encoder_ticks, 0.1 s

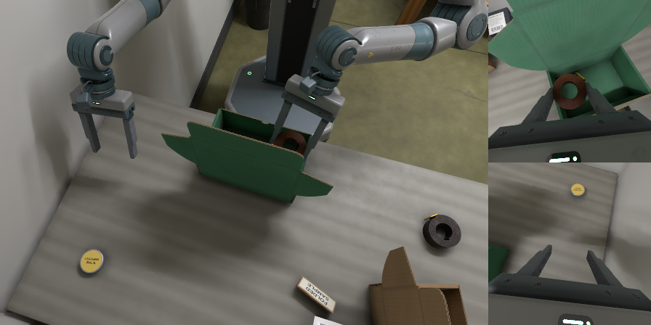R joints 23 12 1 83 15 -80 -9, 717 -333 907, 45 6 -89, 12 -99 -1, 90. L joints 23 24 -48 110 14 -80 40, 594 95 933, 52 -14 -84, -24 -97 2, 76. Torso joints 934. Base. Camera 962 92 1686, -36 -11 -92, -29 96 0
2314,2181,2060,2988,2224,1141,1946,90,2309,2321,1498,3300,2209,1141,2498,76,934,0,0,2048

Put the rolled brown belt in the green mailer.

2313,2180,2059,2986,2221,1144,1946,90,2326,2196,1466,3253,2122,1035,2575,67,935,0,0,2048
